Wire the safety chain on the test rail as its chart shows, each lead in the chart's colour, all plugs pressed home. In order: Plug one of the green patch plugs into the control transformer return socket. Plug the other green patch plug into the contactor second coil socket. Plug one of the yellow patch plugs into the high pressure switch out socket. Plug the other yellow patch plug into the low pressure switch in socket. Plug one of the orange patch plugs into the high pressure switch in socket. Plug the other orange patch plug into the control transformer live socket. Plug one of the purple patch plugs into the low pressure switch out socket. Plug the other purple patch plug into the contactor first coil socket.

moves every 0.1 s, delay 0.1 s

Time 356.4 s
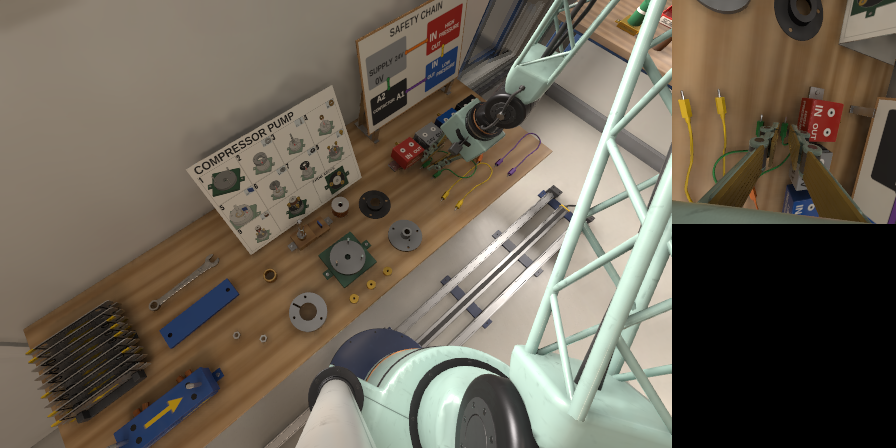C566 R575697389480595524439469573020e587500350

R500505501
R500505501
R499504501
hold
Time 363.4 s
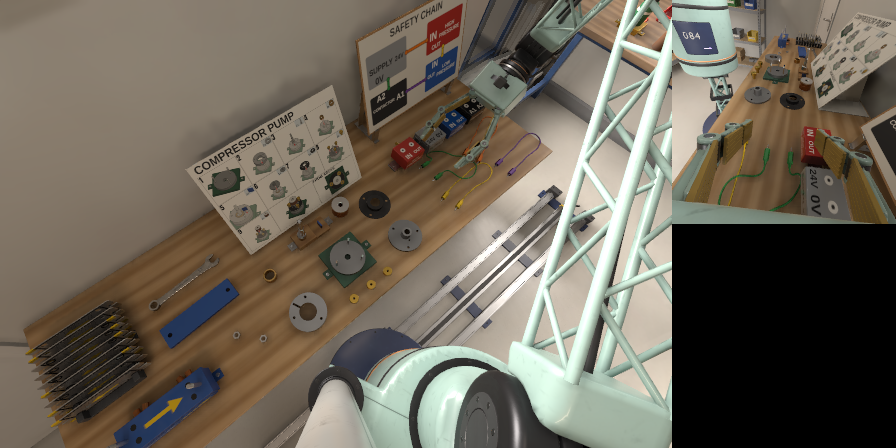C566 R578680387439561450437500577120e605533363

R500504502505501499460
R500506503510502497460
R500507503515504496500
R499508504518505494460
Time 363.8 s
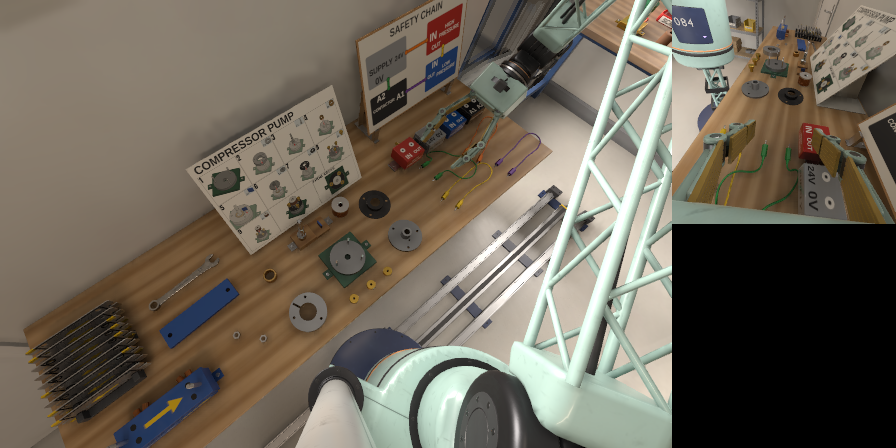C566 R578682388439567457438494578103e605530362

R500508503519504493460
R499509503519504493460
R499510502519504493467
R500510501517504492500
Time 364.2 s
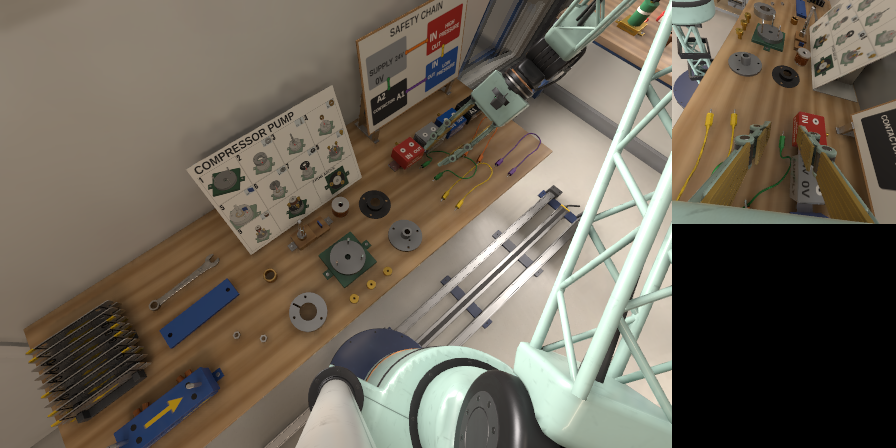C566 R577687389444581483442475578038e605513353

R500510500513503493500
R501509500508502495500
R501508500504501497500
R500507500
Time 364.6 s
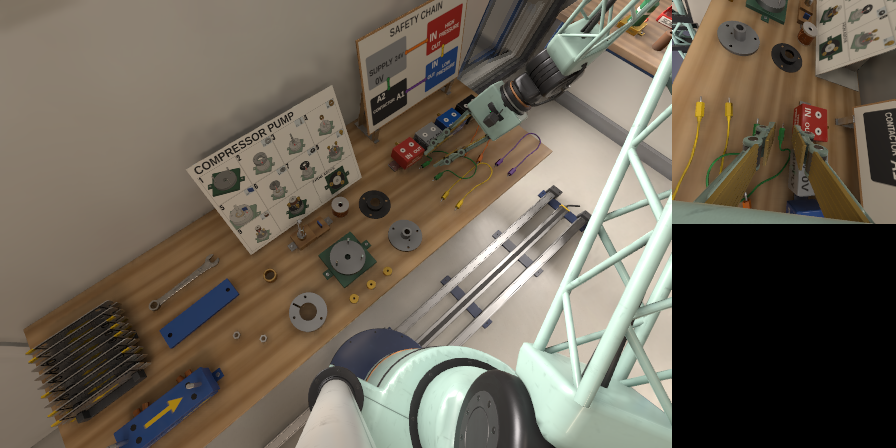C566 R577690389449586497443469576034e604508351

R499505500
R500503500
hold
hold
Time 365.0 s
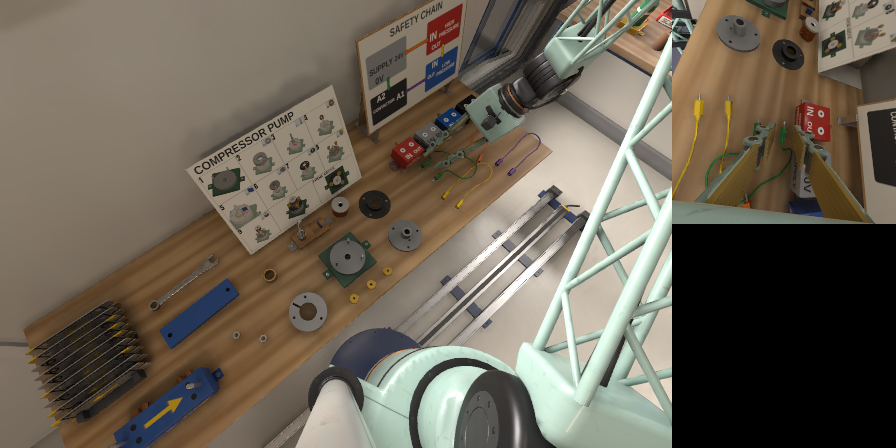C566 R577692389449586497442469576034e604509351

hold
R499503501500500500486
R499507502
R498508502
R499507501
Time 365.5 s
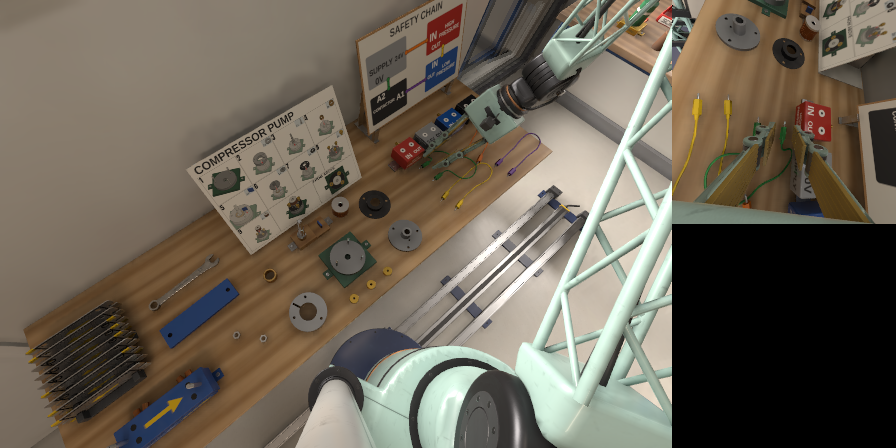C566 R577694389449586497442469576030e604511352

R499507501
R499507501
R498506501
R499504502
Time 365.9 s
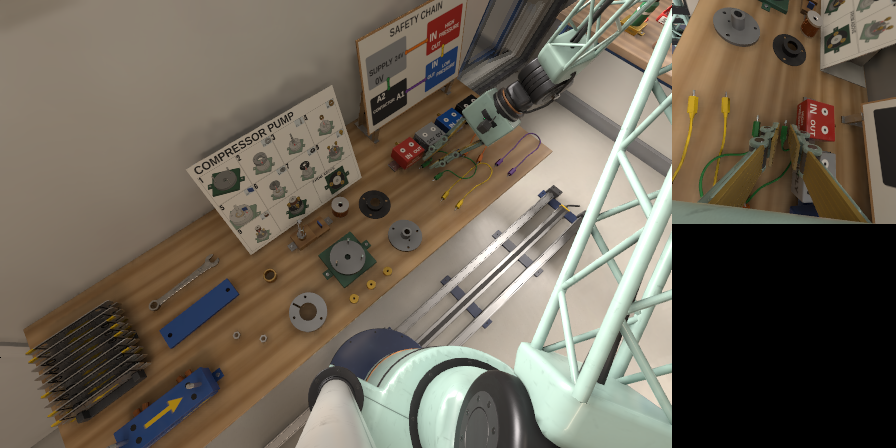C566 R576697390449586496442469576020e604514354

R499504502
R499503501
R499503500
R500502501
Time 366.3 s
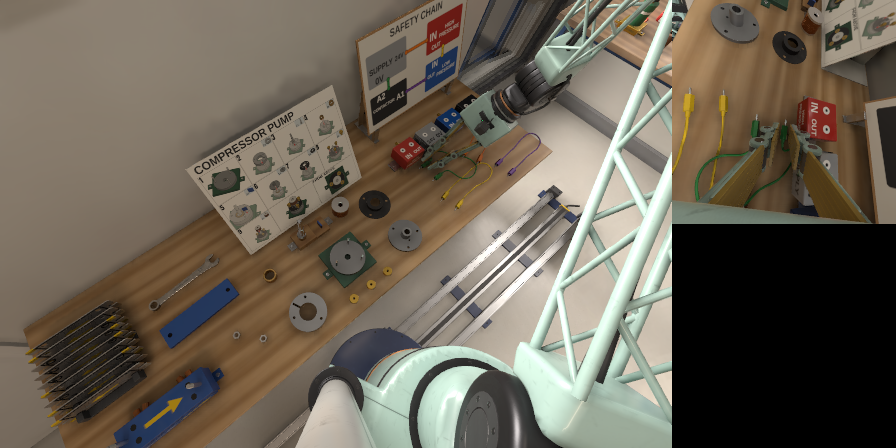C566 R576698390449586497442469576020e604515355

hold
R500501500
hold
R500501500500500500480
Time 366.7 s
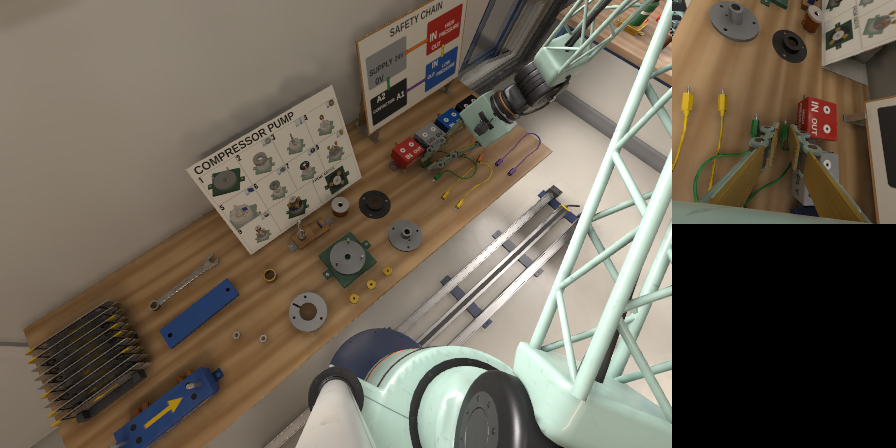C566 R576699391450586497442469576020e604515355

hold
hold
hold
hold
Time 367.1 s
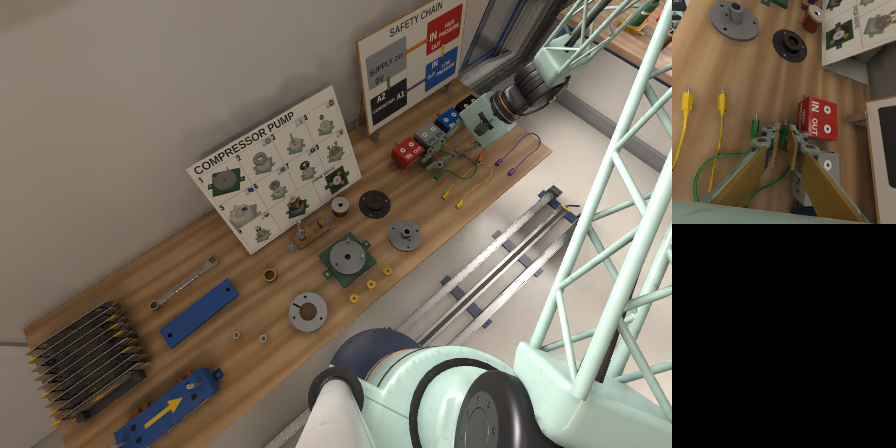C566 R576699391450586497442469576009e604515355

hold
hold
R499501500
hold
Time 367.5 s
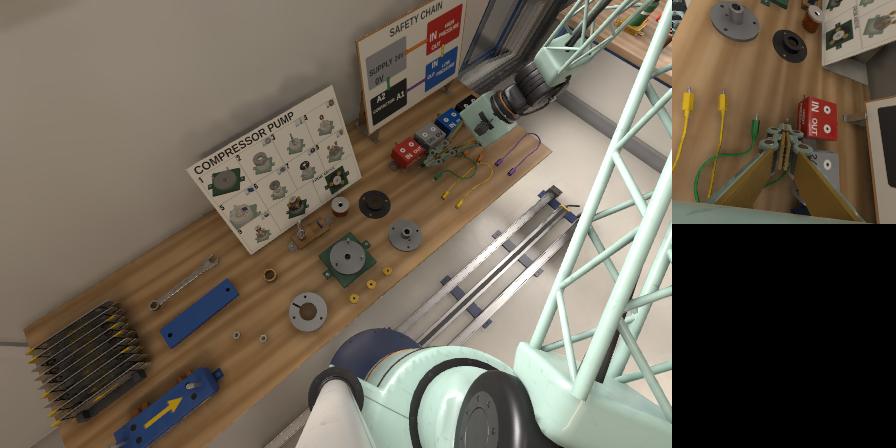C566 R576699391450586497442469576000e604515355

hold
R501500490
R502499481
R502500481
R502501487500500500526
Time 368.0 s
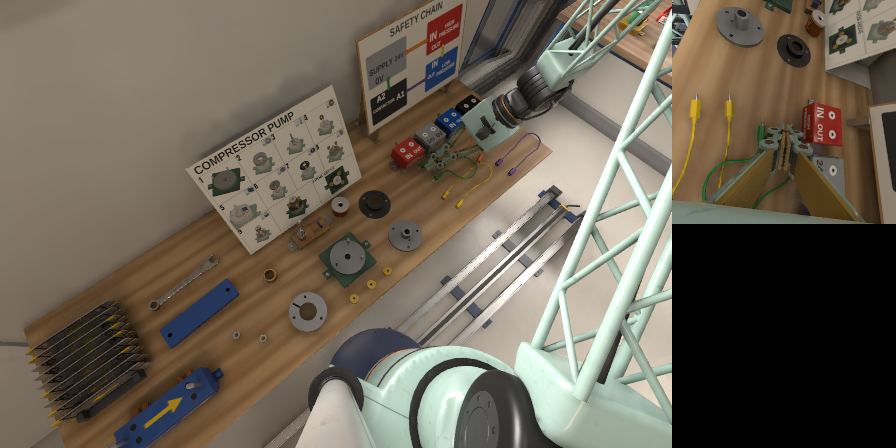C566 R577699385450586497443469576000e605513353

hold
hold
R500500500
hold
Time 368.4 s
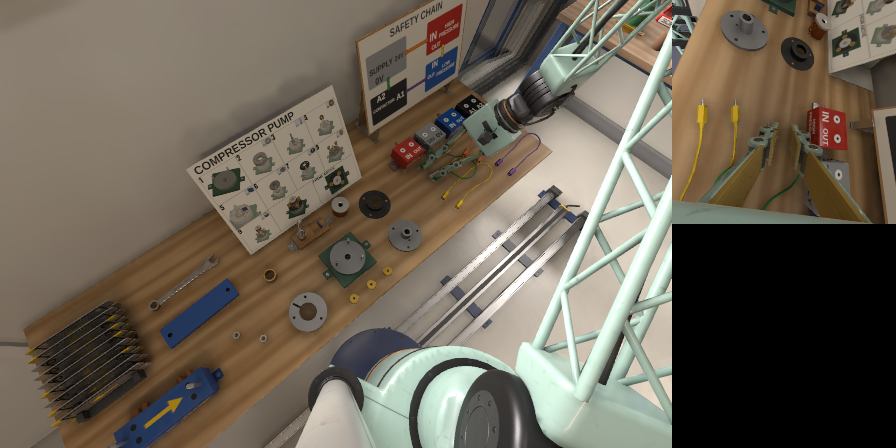C566 R577699383449586497443469576026e606513353

hold
R499500501499500500500
R499498501496500502500
R499495500492499504500
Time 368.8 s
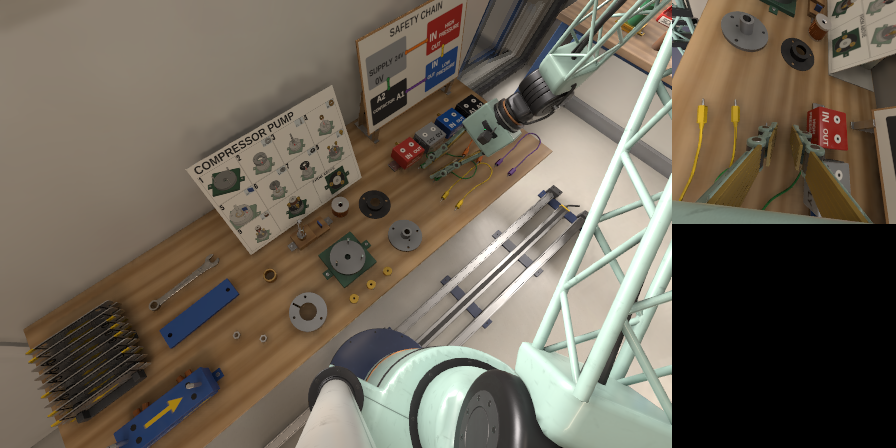C566 R577698384449586495443470576026e606514353

R501494500488498505500
R501494500486498505500
R500496500485498505500
R500496501486498505508
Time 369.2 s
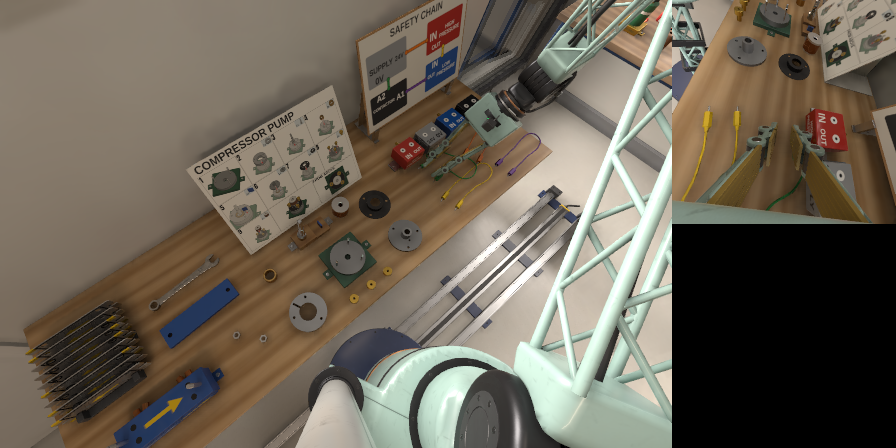C566 R577696383444580478442481580026e606521357

R500497501486498505500
R500497501486498506500
R499498501486498506500
R499498502486498506500
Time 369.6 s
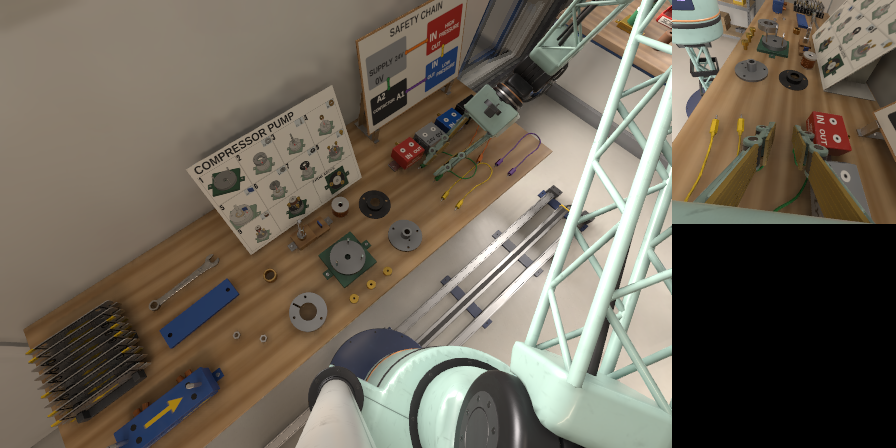C566 R577694384439570461441493580034e607533362

R500499503489498505500
R500499504493499503500
R500499504497500502500
R499501504
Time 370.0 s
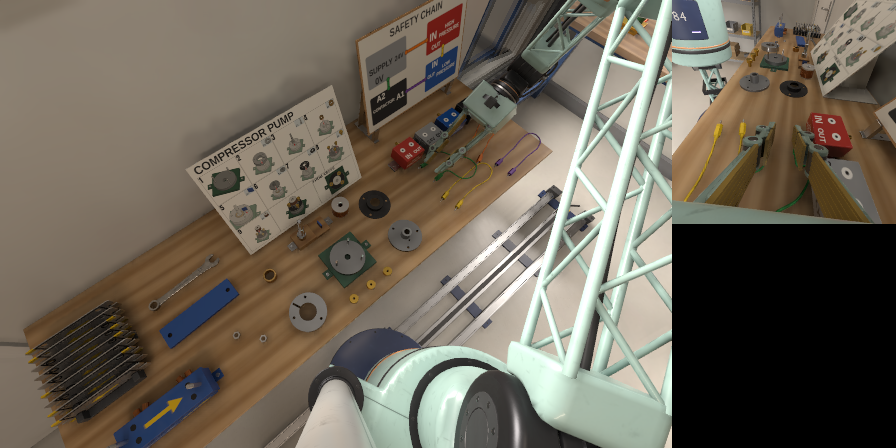C566 R577693385438562453440500580034e607541365

R500501503
R500500502
hold
hold
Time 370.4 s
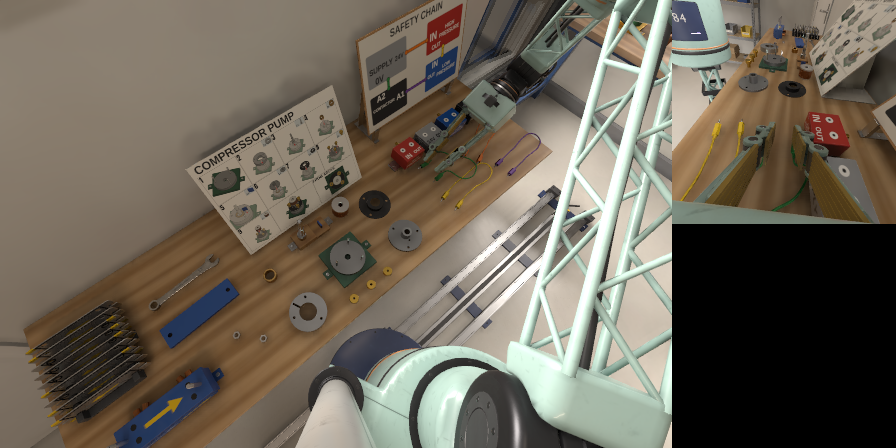C566 R577694386437562453440500580034e607543366

R500487500500500500540
R500473500500500500540
R500469500500500500540
R500476499500500500540
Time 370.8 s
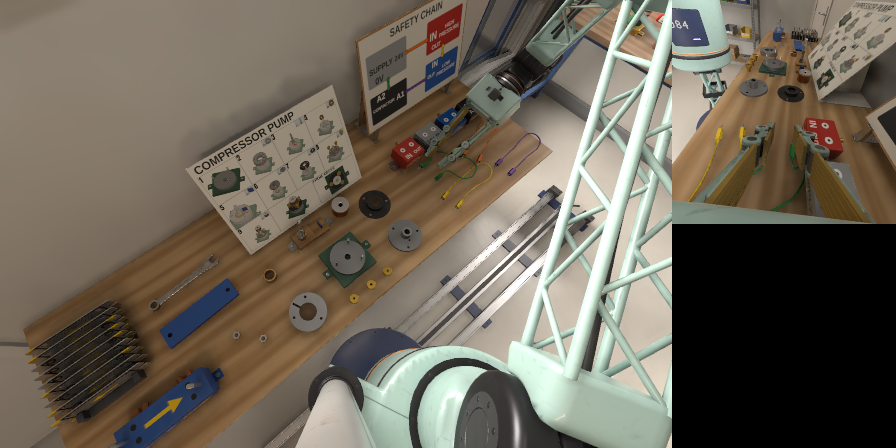C566 R577686387437562453440499580043e607538365

R500484500499500500540
R500490500499500501540
R500495501499499501540
R500498500499499500536
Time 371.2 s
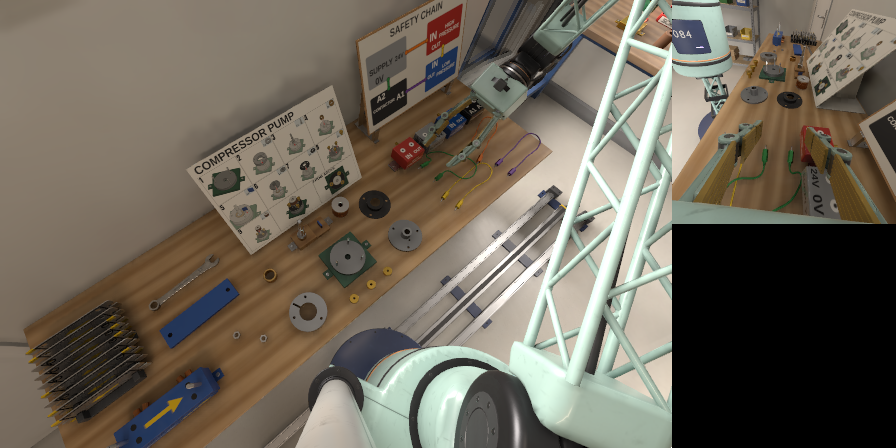C566 R577680386437562453440500580091e606532362

R499499500500500500500
hold
hold
hold
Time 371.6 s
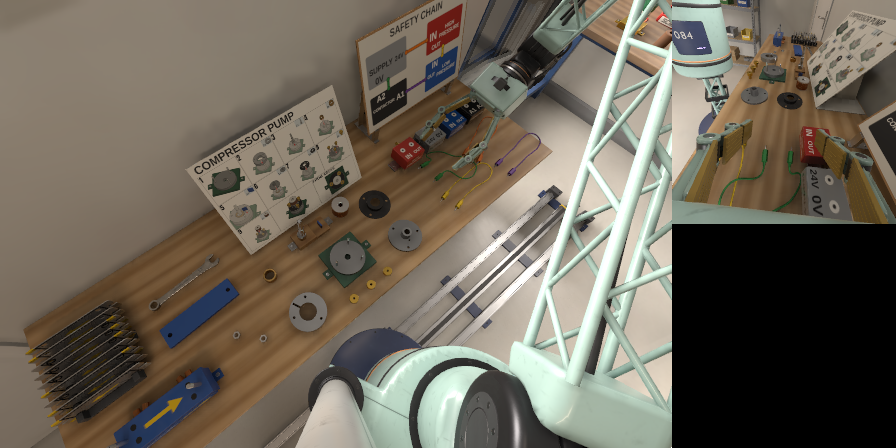C566 R577680386437562453440500580120e606531362

R500504502504501499460
R500507503510502497460
R500508503515503495460
R499508503518504494460
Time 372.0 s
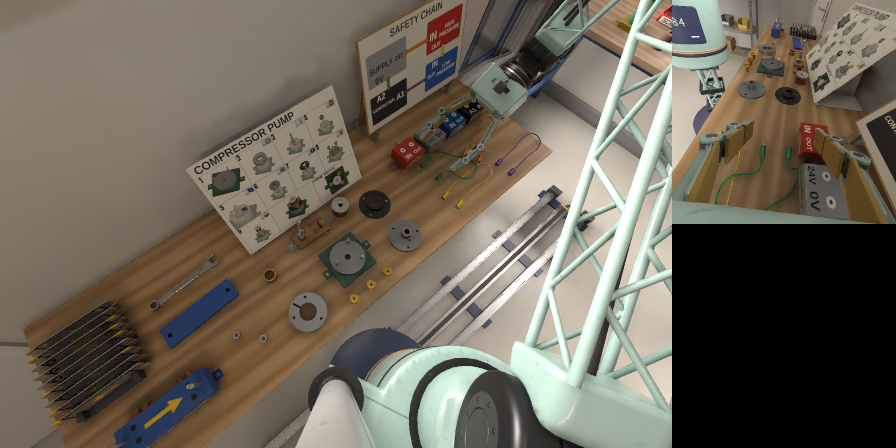C566 R577682387438567460441494581110e606529361

R499508504519504493460
R500509503518504493460
R500510502518504492460
R500511501517505492474
